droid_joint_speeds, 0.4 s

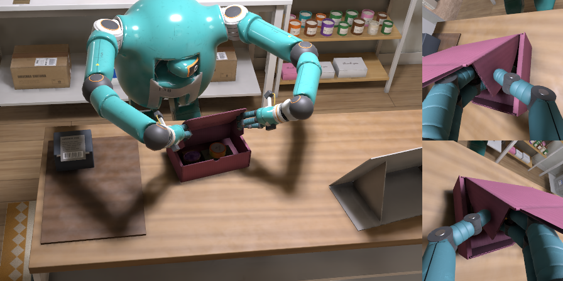R joints 110 43 -72 48 140 -111 -59, 519 -85 144, -63 46 -63, 6 83 55, 0, tips 0 -10 143, 12 7 146, -12 4 145. L joints 107 55 -73 62 144 -103 -54, 508 123 143, -56 -54 -63, -15 81 -57, 0, tips 0 9 143, 12 -8 147, -12 -4 145. Torso joints 410. Base. Camera 1855 -446 1373, -70 24 -67, 29 96 5

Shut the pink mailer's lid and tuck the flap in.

[0.00, 0.01, 0.00, 0.00, 0.00, -0.01, 0.00, 0.98, 0.000, -0.026, 0.007, 0.000, 0.030, 0.010, 0.000, 0.042, 0.022, 0.00, 0.00, 0.00, 0.00, 0.00, 0.00, 0.00, 1.00, 0.000, 0.004, 0.002, 0.000, 0.000, 0.000, 0.000, 0.005, -0.005, 0.000, 0.000, 0.000, 0.000]
